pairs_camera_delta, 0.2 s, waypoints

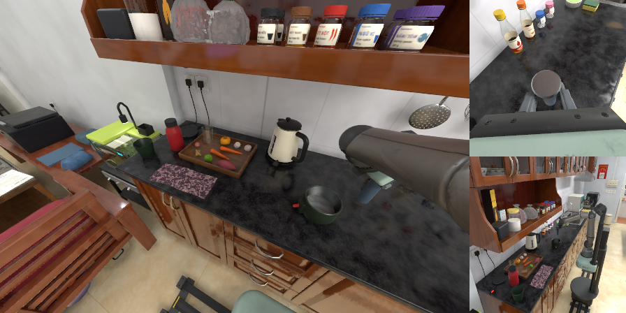R 440 69 476, 71 46 54, 17 63 -76, 35. Base. Head 26 40. Camera 589, 0 -77 -64

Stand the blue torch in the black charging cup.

position x=-1 y=+0 z=+0 rotation rx=+0.0 ry=+0.1 rz=-0.1 grip=-35 | base forward=+0 left=+39 turn_left=+0.0
